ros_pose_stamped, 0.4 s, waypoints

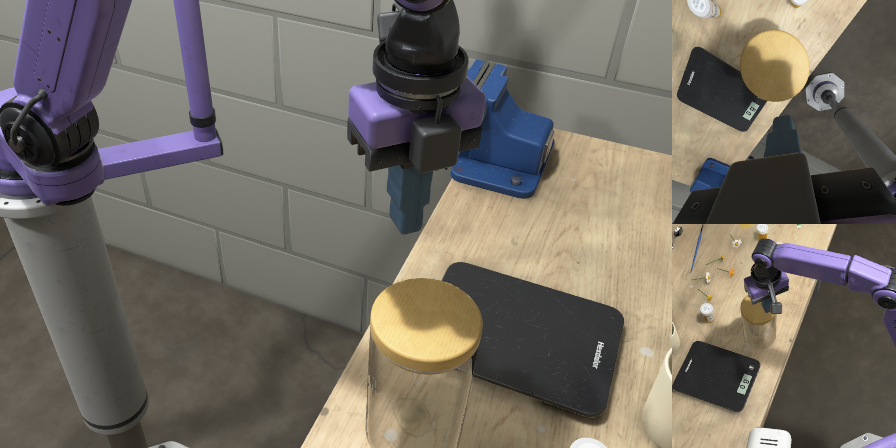R 423 330 263, -1 0 -100, 0 -100 0, 0. Camera 853 107 664, -71 26 -65, 34 94 0
pose: {position: {x: 0.4233, y: 0.3295, z: 0.2626}, orientation: {x: 1.000, y: 0.001, z: -0.004, w: 0.002}}
gripper: {position: 0.0000}

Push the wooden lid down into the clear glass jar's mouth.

pose: {position: {x: 0.4718, y: 0.3312, z: 0.2381}, orientation: {x: 1.000, y: 0.001, z: 0.000, w: 0.000}}
gripper: {position: 0.0005}
